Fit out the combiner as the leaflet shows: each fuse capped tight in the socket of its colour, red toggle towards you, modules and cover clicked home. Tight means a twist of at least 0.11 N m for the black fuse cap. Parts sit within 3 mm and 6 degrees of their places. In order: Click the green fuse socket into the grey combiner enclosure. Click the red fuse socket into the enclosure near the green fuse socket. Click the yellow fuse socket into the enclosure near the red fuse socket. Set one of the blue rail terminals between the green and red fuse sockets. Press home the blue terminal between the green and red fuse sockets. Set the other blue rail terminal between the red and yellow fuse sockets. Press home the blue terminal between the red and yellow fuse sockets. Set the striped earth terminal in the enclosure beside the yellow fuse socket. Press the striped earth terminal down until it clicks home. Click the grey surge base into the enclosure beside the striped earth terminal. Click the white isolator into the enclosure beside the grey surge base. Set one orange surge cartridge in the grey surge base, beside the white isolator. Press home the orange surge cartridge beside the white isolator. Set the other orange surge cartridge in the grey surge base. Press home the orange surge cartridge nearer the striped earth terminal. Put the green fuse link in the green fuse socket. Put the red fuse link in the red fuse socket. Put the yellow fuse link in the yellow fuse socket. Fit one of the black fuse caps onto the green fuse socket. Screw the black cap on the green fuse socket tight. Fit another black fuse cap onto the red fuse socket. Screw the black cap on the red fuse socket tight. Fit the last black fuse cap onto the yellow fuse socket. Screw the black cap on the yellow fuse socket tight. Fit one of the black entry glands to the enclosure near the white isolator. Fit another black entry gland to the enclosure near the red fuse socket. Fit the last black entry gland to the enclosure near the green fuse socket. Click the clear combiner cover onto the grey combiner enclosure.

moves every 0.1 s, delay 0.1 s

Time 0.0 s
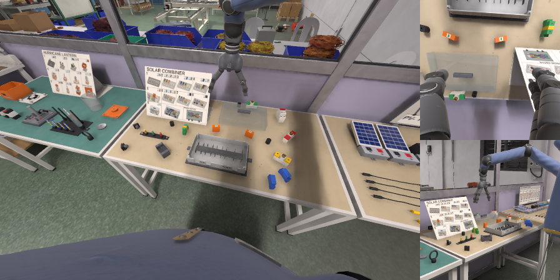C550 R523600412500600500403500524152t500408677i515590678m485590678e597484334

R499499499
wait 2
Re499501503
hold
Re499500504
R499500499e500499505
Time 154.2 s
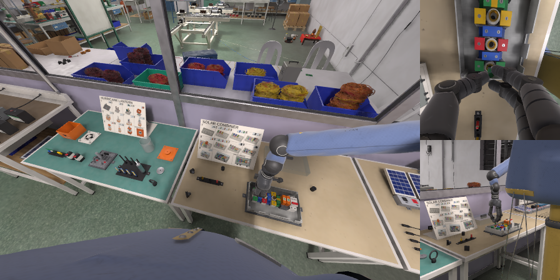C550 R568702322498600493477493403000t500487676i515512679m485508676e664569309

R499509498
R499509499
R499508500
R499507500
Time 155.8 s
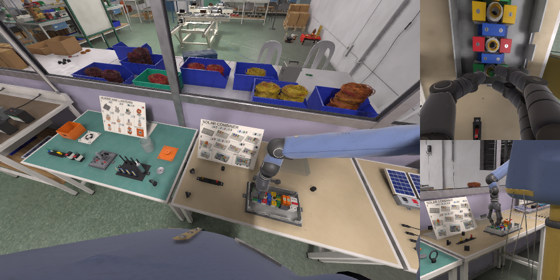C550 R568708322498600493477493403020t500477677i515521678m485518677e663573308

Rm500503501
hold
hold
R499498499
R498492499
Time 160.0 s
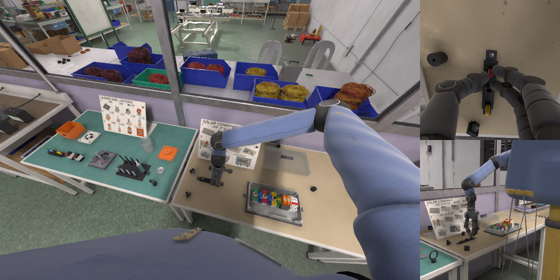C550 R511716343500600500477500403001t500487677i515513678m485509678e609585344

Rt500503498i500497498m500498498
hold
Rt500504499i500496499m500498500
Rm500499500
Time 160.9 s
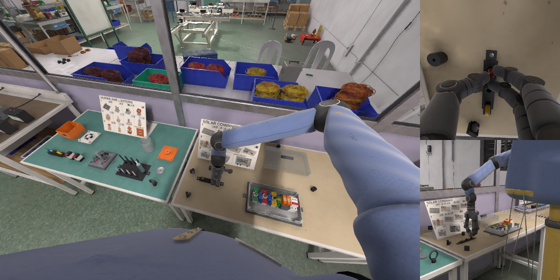C550 R511716343500600500477500403000t500488676i515513678m485506677e609585344

R499493499
R500486499
R507478496e512484499
R517474493e520479496
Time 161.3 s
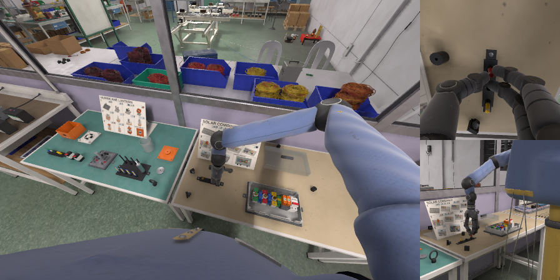C550 R511712342500600500477500403000t500488676i515513678m485505677e611581344

R532478487e535481488
R545484483e545485480
R551487481e551487474
R551488481499500499500e550485473
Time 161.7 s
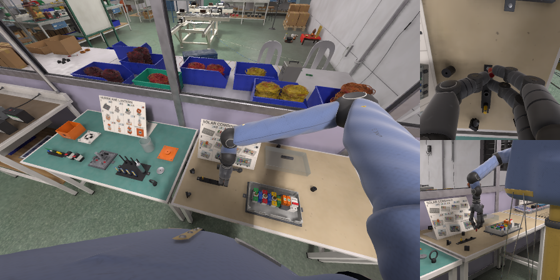C550 R528704337500600500477500403000t500488676i515513678m485505677e629574337

R550488480
R549488481
R550488481499500499500
R550488481e546484460
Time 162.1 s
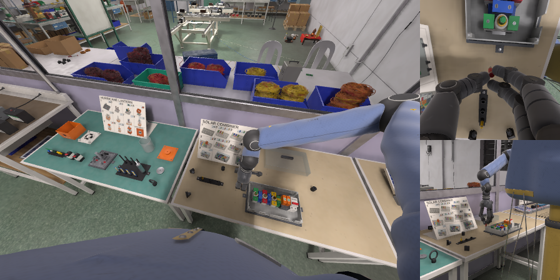C550 R550699329500600500477500403000t500488676i515513678m485505677e651568322

R551488481499500499500
R549490482
R543499483499500499500
R535506487e528498464
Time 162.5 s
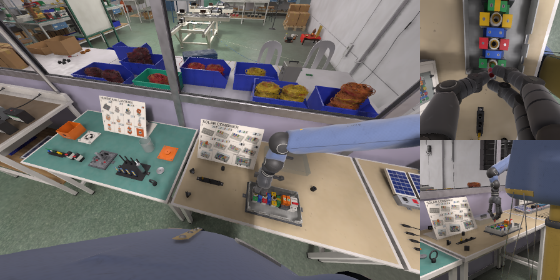C550 R573695321501600499477499403000t500488676i515513678m485505677e669563303

R520510492
R507510497
R500506499
hold
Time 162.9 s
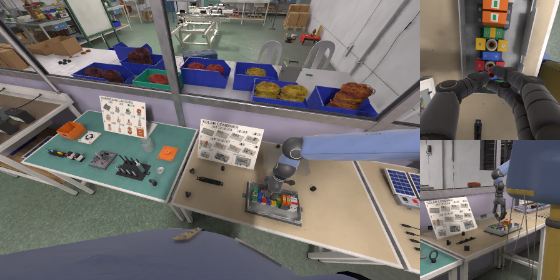C550 R580700318502600498477499403000t500488676i515513678m485505677e672564298

hold
hold
hold
R499502501497501501500
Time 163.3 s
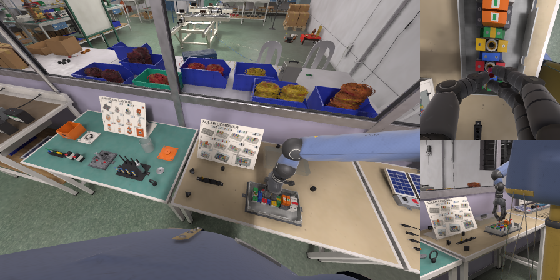C550 R581700318502600498477499403000t500488676i515513678m485505677e672564298

R499505503494501502500
R499508502495500502500
R499509500
R499509499
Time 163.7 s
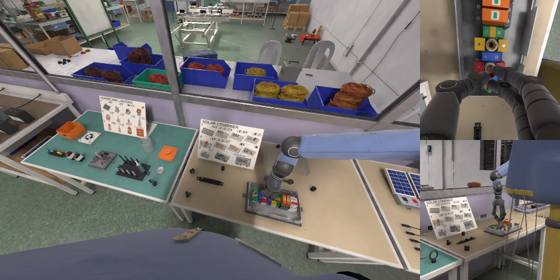C550 R581703319499600492477492403000t500488676i515513678m485505677e672567298

R499508499
R499508499
R499507499
R499504500
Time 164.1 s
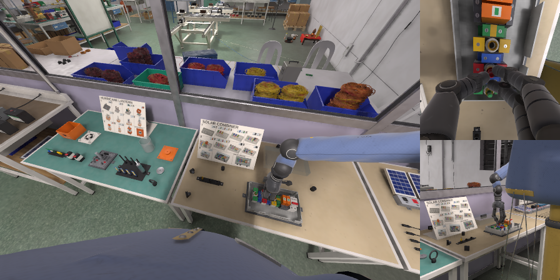C550 R581707319499600492477492403000t500488676i515513678m485505677e671569299

hold
hold
hold
hold
